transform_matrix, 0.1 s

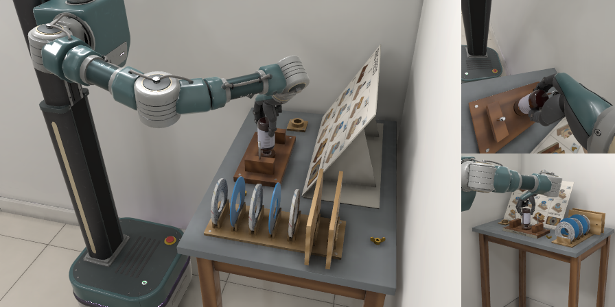R 558 15 891, 0 -1 -100, -66 75 -1, 40, tips 15 19 124, 24 75 125, 6 74 125, -10 40 64, -21 39 58. Base. Camera 842 -1023 1540, -29 77 -56, 95 32 -5
matrix: -0.751 -0.660 -0.001 0.558 -0.660 0.751 -0.009 0.015 0.007 -0.006 -1.000 0.891; gripper: 0.040; thumb: 0.015 0.019 0.124; index: 0.024 0.075 0.125; middle: 0.006 0.074 0.125; ring: -0.010 0.040 0.064; little: -0.021 0.039 0.058
base: 0.000 0.000 0.000

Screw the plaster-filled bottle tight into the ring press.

matrix: -0.957 -0.289 0.006 0.557 -0.289 0.957 -0.010 0.016 -0.003 -0.011 -1.000 0.891; gripper: 0.024; thumb: 0.018 0.052 0.114; index: 0.022 0.058 0.121; middle: 0.006 0.058 0.120; ring: -0.010 0.040 0.061; little: -0.020 0.039 0.055
